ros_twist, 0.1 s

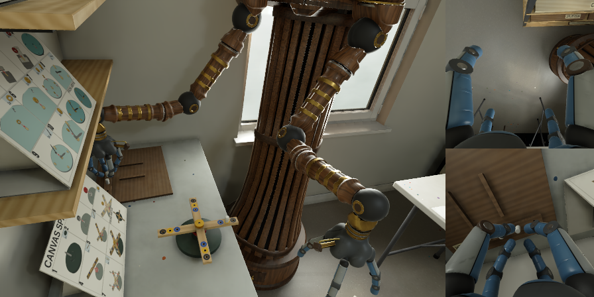R 658 -579 105, -1 1 -100, 95 -30 -1, 34, tips 0 -27 179, 26 0 179, 0 26 179, -27 0 179. L 604 405 138, 0 0 -100, 0 -100 0, 195, tips 0 110 179, 110 0 179, 0 -110 179, -110 0 179. Base. Camera 1212 302 869, -74 -40 -55, -51 85 7

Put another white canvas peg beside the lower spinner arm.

right_twist: {linear: {x: 0.008, y: -0.027, z: -0.050}, angular: {x: 0.00, y: 0.00, z: 0.00}}
right_gripper: {position: 0.034}
right_thumb: {thumb_x: 0.000, thumb_y: 0.000, thumb_z: 0.000}
right_index: {index_x: 0.000, index_y: 0.000, index_z: 0.000}
right_middle: {middle_x: 0.000, middle_y: 0.000, middle_z: 0.000}
right_ring: {ring_x: 0.000, ring_y: 0.000, ring_z: 0.000}
left_twist: {linear: {x: 0.000, y: 0.000, z: 0.000}, angular: {x: 0.00, y: 0.00, z: 0.00}}
left_gripper: {position: 0.195}
left_thumb: {thumb_x: 0.000, thumb_y: 0.000, thumb_z: 0.000}
left_index: {index_x: 0.000, index_y: 0.000, index_z: 0.000}
left_middle: {middle_x: 0.000, middle_y: 0.000, middle_z: 0.000}
left_ring: {ring_x: 0.000, ring_y: 0.000, ring_z: 0.000}
cmd_vel: {linear: {x: 0.000, y: 0.000}, angular: {z: 0.00}}
